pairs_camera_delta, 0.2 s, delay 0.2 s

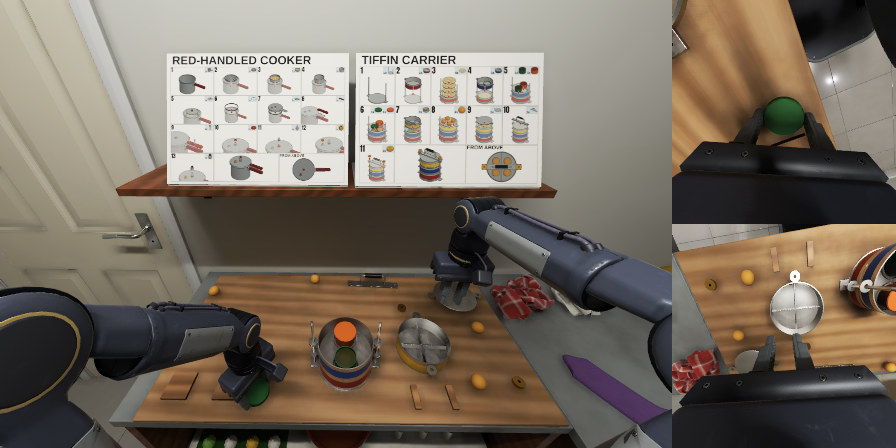R 270 175 570, 0 86 52, -100 -3 5, 24. L -188 391 568, 0 86 51, -50 44 -75, 57. Base. Head 0 31. Camera 653, 0 -86 -51

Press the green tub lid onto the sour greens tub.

R: position x=+20 y=+67 z=+36 rotation rx=-0.1 ry=+0.0 rz=+0.0 | L: position x=+22 y=-43 z=-21 rotation rx=+0.1 ry=+9.3 rz=+5.2 grip=-10 | base forward=+0 left=+0 turn_left=+0.0 | head pan=-0.2 tilt=+0.1
